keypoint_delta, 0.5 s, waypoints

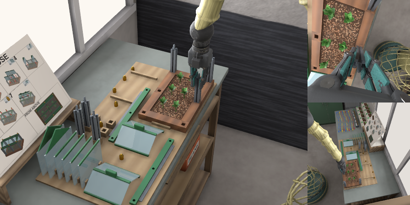R 169 1046 1353, 1 100 -1, 90 -1 -43, 21. Camera 1188, 0 65 76, 100 1 0

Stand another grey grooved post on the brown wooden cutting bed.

R501500499485499509512500496
